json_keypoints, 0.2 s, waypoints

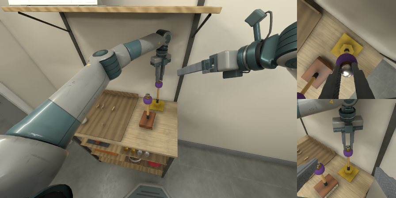R 538 -139 1302, 67 45 -59, 47 -87 -14, 128. L 753 -3 1119, 0 0 -100, 64 -76 0, 25. Base. Camera 139 7 1505, 72 8 -69, 11 -99 0
{"right": {"points": [458.0, -193.9, 1372.7, 503.5, -74.8, 1312.5, 572.4, -204.0, 1291.0]}, "left": {"points": [753.5, -3.3, 1238.5, 767.9, -20.2, 1118.4, 738.7, 14.4, 1118.6]}, "base": [0.0, 0.0, 0.000]}

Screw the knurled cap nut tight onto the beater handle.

{"right": {"points": [457.8, -193.7, 1372.7, 503.4, -74.7, 1312.4, 572.3, -203.9, 1291.2]}, "left": {"points": [753.3, -2.9, 1238.5, 774.5, -20.5, 1118.3, 731.3, 15.6, 1118.6]}, "base": [0.0, -0.1, 0.000]}
